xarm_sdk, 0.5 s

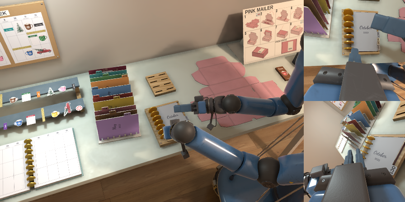R 539 -230 131, 94 -20 -28, -34 -66 -67, 13. L 576 -140 98, 3 -57 -82, -100 -5 0, 0. Base. Camera 759 470 1035, -10 -64 -77, -99 12 3
right.set_servo_cartesian([538.6, -229.7, 130.8, -112.6, -43.2, -86.3])
right.set_gripper_position(114)
left.set_servo_cartesian([576.2, -140.3, 97.5, 180.0, -34.8, -87.1])
left.set_gripper_position(0)
base.move(0.0, 0.0, 0.0)

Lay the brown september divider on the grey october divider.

right.set_servo_cartesian([599.2, -243.6, 153.8, -129.1, -51.3, -57.5])
left.set_servo_cartesian([578.8, -112.9, 98.7, 179.9, -34.7, -87.2])
left.set_gripper_position(1)
base.move(-0.1, -0.1, 0.0)
